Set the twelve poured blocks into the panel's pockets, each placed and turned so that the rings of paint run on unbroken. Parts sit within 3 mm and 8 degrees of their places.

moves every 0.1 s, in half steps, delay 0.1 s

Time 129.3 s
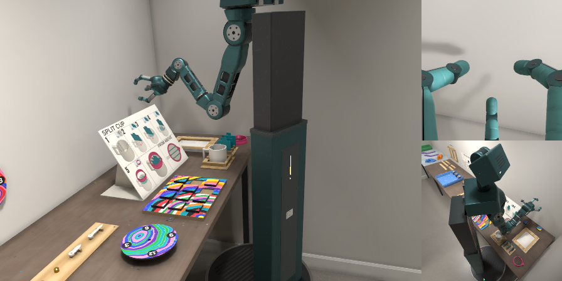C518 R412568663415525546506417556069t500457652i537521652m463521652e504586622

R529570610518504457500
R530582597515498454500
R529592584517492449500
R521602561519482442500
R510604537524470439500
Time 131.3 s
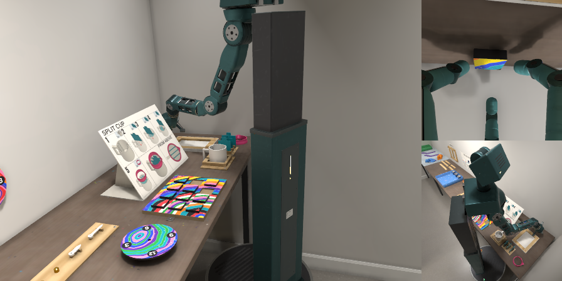C518 R419635692432572515446465423069t500457652i537521652m463521652e501583629

hold
R491500504
R486500507499498498500
R487502509
R492508505
R497512502
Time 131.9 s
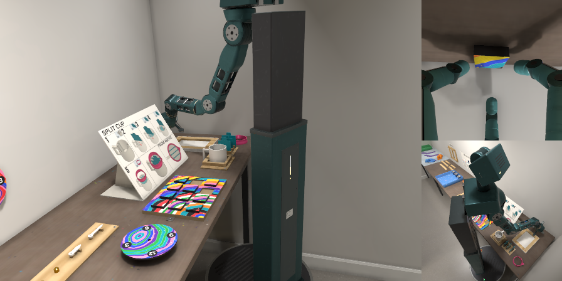C518 R417635693432572514447465423069t500457652i537521652m463521652e498582631

R500516500t500502500i499499500m501499500
R502518499t500503500i496498500m504498500
R500518500t500501500i499499500m502499500
R500512500t500506500i495497500m504498500
R500506500t500504500m504498500
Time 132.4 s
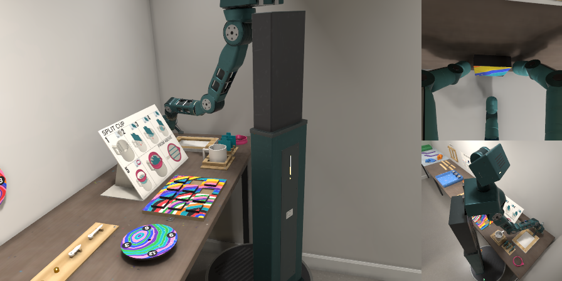C518 R416639693432572514447465423065t500459652i535520652m465520652e498581632

hold
R500500500t500504500i496498500m504498500
Rm504498500
Rt500499500i500500501m500500501
Rt500503499i494496498m505497498
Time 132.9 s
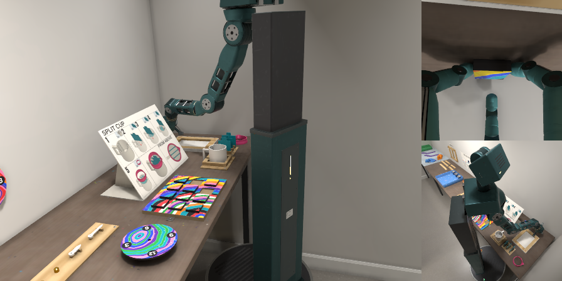C518 R416640694432572514447465423054t500464652i532518653m471517652e497581632

Rt500509498i487493496m511494496
R500496500t500513496i483490493m516491493
R502484499506498498500i485491494m512493495
R504468499514496493500t500515496i483490494m508495497
R512450500533490481500i484491495m503498500
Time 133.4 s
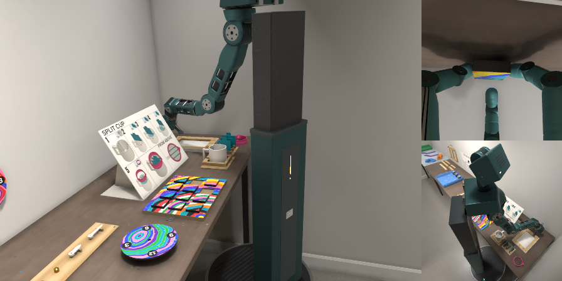C518 R417638694433573516447468421041t500465652i529517651m485509646e498582631

R521436499550484470500
R536428493556474458500t500513497m499500501
R550426489555464452500t500510497i486492495m497502501
R548440483542450451500t500508498i489493497m495503503
R538454478530440454500t500507498i491495498m493504503
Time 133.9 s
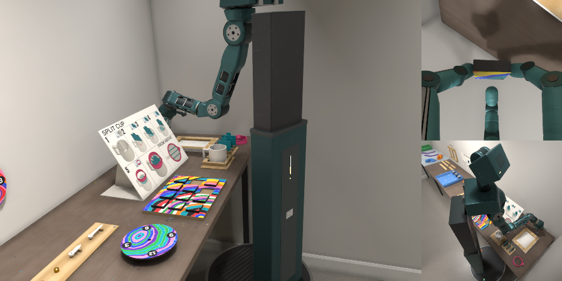C518 R426621692452580536467522408040t500466652i530517652m485508647e503586623

R528466477527432461500t500506498i492495498
R519476478531430468500t500505498i493496498m495503501
R510482482539430472500t500505499
R500492488539434479500t500507498i491494497m501500500
R483522499508452495500t500510497i487492495m505497498
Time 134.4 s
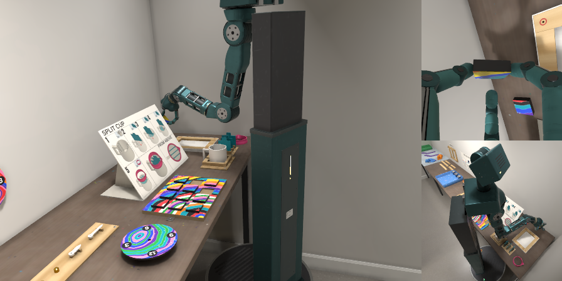C518 R431613687458584535534550421047t500465652i530517652m478513650e514589617

R471554510472472504500t500512497i485491495m507496498
R464570511441490508500i486492495m505497498
R465572509421502507500t500511497i487492496m502499499
R473564506416508503500t500509497i488493496m499501500
R479552504421508499500t500508498i490494498m496502502
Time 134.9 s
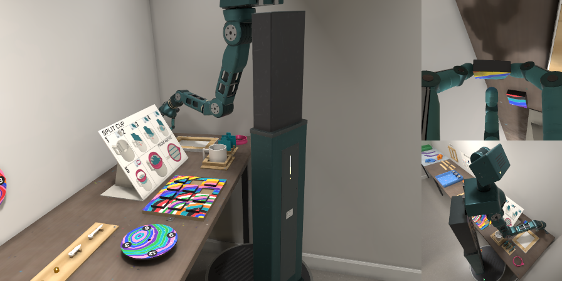C518 R423629687451587491546517413041t500465652i530517652m484509648e508586628

R487540502433508496500t500507498i492495498m495503502
R496528501445508493500t500506498
R502520499458508494500
R503512498471506495500
R502514496t500508498i490494497m501499500
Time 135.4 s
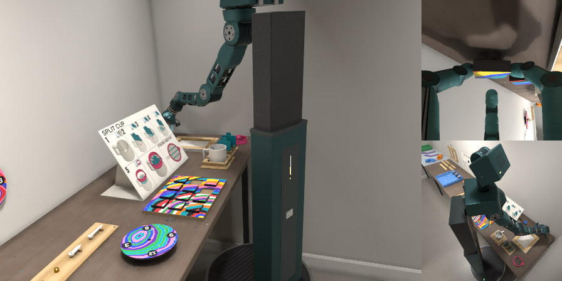C518 R421637687451573452539468414046t500465652i530517653m479512650e496573648

R501518497496500498500t500510498i488493496m503498499
R501516497t500510497i487493495m504498498
R500510500i488493496m503499499
Rt500508498i489494497m499500500
Rt500507498i491494497m498501501
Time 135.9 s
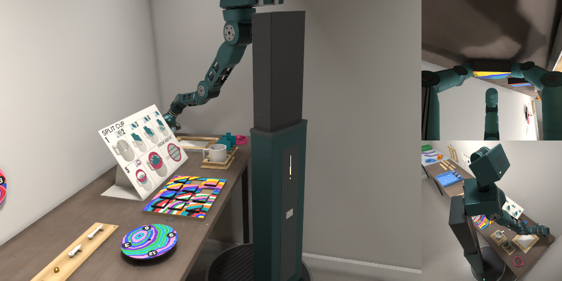C518 R421640686452572449538464415043t500465652i530517652m483510648e494570652

hold
R500500500i491495497m498501501
Rt500507498
Rt500505498i493496498
Rt500502500i498499500m501500500
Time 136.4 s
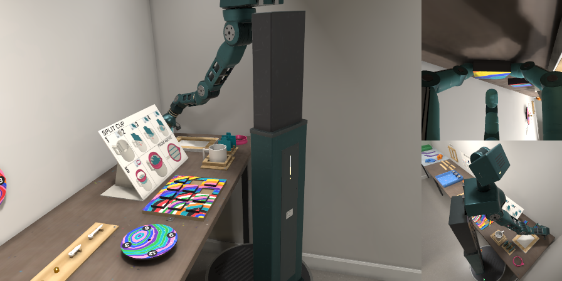C518 R421640686452572449538465415045t500465652i530517652m480511650e494570652

Rt500499500i501500500
R500498500t500499500i501501500m499500500
Rt500498500i501501500m498501500
R500500500t500498500i502501500m497502500
Rt500494500i505503500m492504501
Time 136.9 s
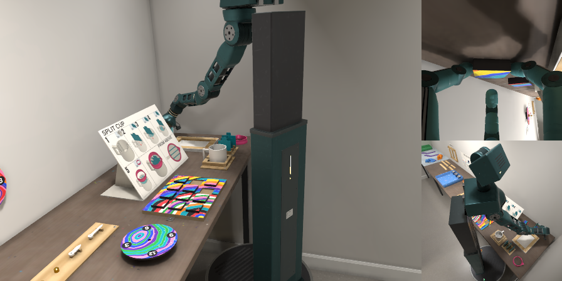C518 R421640686452572449538465415049t500462653i532518653m480512650e494570652

Rt500493500i506504500m486508502
Rm486508502
Rt500495500i502501500
Rt500495500m494503501
hold
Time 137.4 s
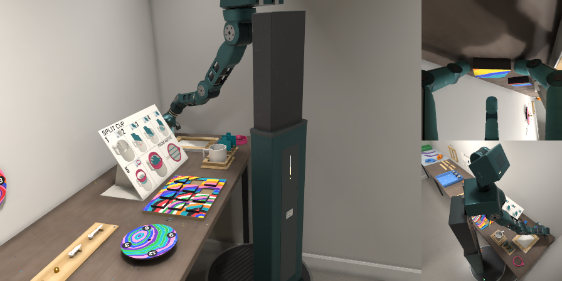C518 R421640686452572449538465415068t500457652i537522653m465520652e494570652

hold
Rt500496501
R500500500t500496501
R500498500t500495501
R500494500
R500482500502500499500
R498470501506498498500t500501500
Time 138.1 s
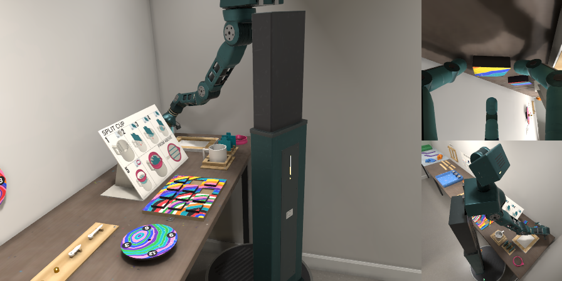C518 R421639686452572449538465415073t500452653i537522653m463521652e494570651

R498468501521494491500t500504500
R500468500538492485500t500505500
R502462499555492478500
R503452498566496476500
R507444496572502479500
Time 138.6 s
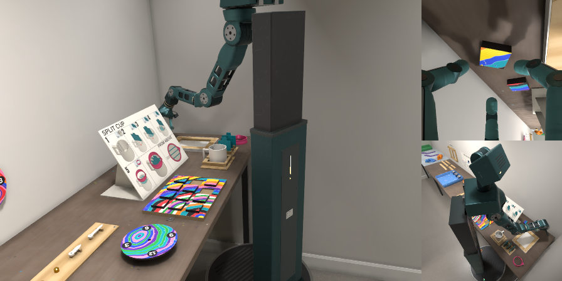C518 R422630687465590474540489409070t500456653i537522653m463521652e496577642

R505446492571508480500
R495476492542522484500
R484512494511540488500
R483546504490554488500
R488562510480558487500
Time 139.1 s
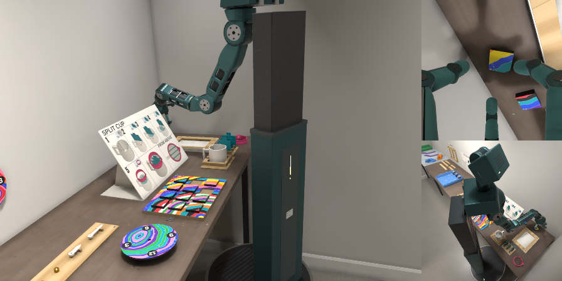C518 R421624686480597515521519404070t500456653i537522653m463521652e494581628

R495556508477546484500
R502540499480530480500
R504524495486516483500
R502512496490506488500
R501506497
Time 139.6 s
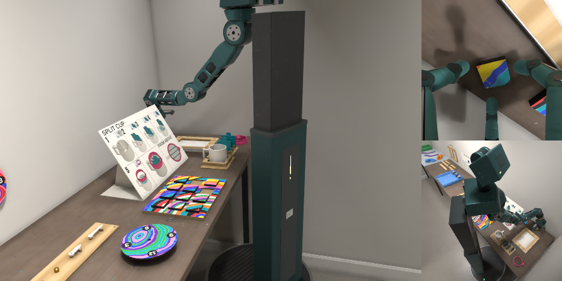C518 R421636687498600502491502400070t500456653i537522653m463521652e478568636

R500502500
hold
hold
R497512499500498500500
R494522502500496500500t500501499
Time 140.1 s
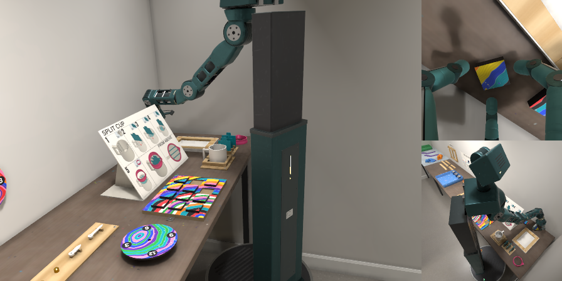C518 R421637687500600500491500400070t500456653i537522653m463521652e476566637

R494524502t500505499i495497499m505497499
R497520502500498500500t500503500i498499500m502499500
R500512500t500507500i493496500m506496500
R500504500t500511500i491495500m509495500
Rt500505500i496498500m504498500
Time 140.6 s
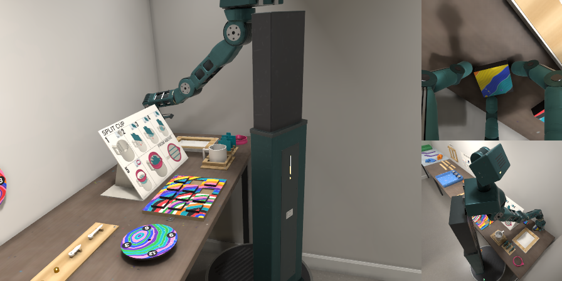C518 R420642687500600500493500400059t500462652i533519653m467519652e474563639

R500500500t500504499i494496498m506497499
Rt500509497i488493495m512493496
Rt500513495i483490493m517490493
Ri484491494m516491494
hold
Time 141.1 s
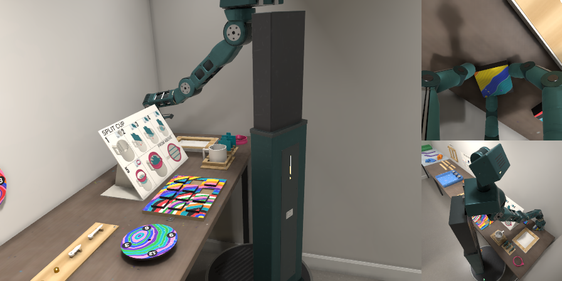C518 R420642687500600500493500400052t500465652i530517652m470517652e474563639

R500498500
R500486500
R499474498
R498462494503492501500
R497452485505484504500
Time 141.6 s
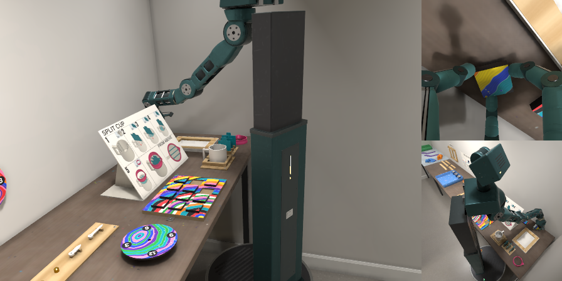C518 R420638687500600500494500400052t500465652i530517652m470517652e475564638

R494438476508476509500
R490428466510472515500
R485412459513472520500
R482402454518474524500
R479392449519476526500
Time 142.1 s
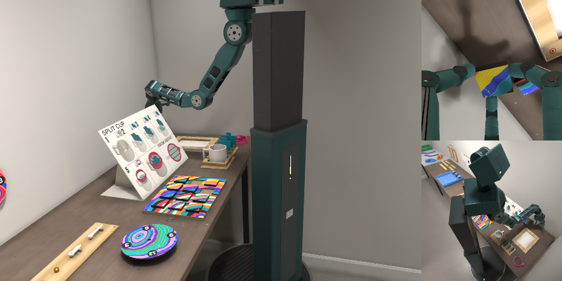C518 R417619679486599509516511402052t500465652i530517652m470517652e485576629

R477388443518478524500
R477388436516482521500
R481390427511484517500
R486396416508484512500
R492404407504482507500
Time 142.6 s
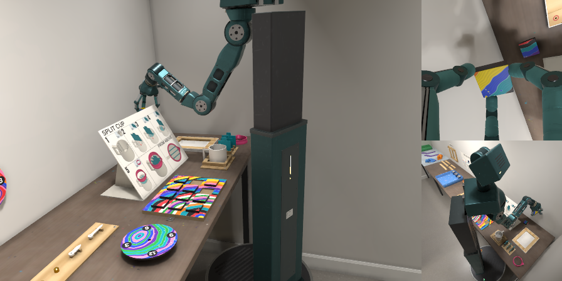C518 R411589662465592518529529409052t500465652i530517652m470517652e489580620

R500414397501484504500
R509426389499486506500
R520440384495488508500
R532450381494490509500
R543468379489492512500
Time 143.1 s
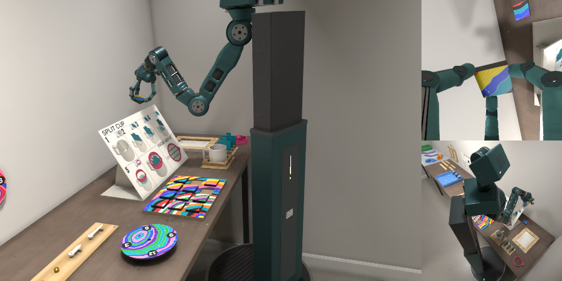C518 R414569633457589514539532414052t500465652i530517652m470517652e483578610

R549488377482496516500
R553510380473502518500i486491495m514490495
R553530387466508517500
R549554396458514516500
R546570406451520513500i486490495m514490495
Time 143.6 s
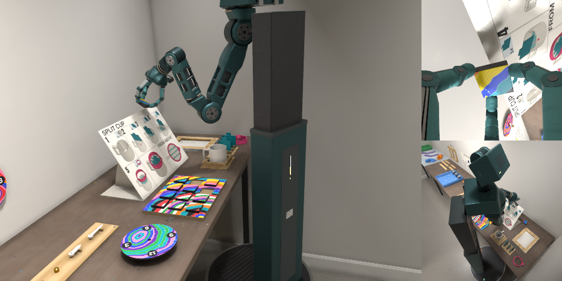C518 R427570601443582496534519408052t500465652i530517652m470517652e494583597

R541578416447524511500i486490495m514490495
R537580428444528510500i486490495m514490494
R535578441442532507500i486490495m514490494
R534570449438536504500i486490495m514490494
R529562457435540499500i486490495m514490495
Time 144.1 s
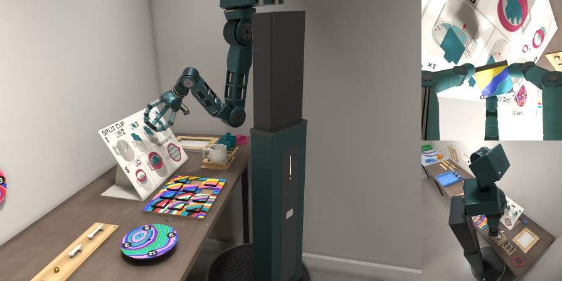C518 R437590580432568474509473404052t500465652i530517652m470517652e519591601

R528556463435544495500i486490495m514490495
R526546466433546489500i486490495m514490495
R524538470432548484500i486490495m514490495
R521534474435550481500i486490495m514490495
R522532476436552475500i486490495m514490495
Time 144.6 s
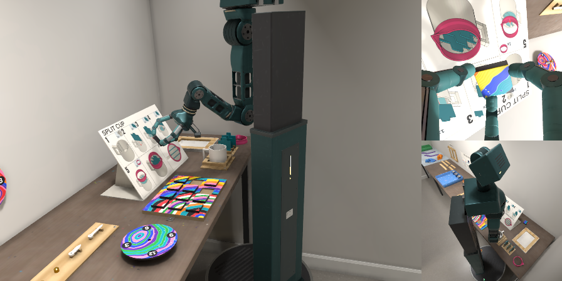C518 R445603570424556467470425441052t500465652i530517652m470517652e531591608

R524528475438552471500i486490495m514490494
R527526475442552466500i486490495m514490494
R531526475447554458500i486490495m514490494
R533526474449554455500i486490495m514490495
R536526471455554450500i486490495m514490495
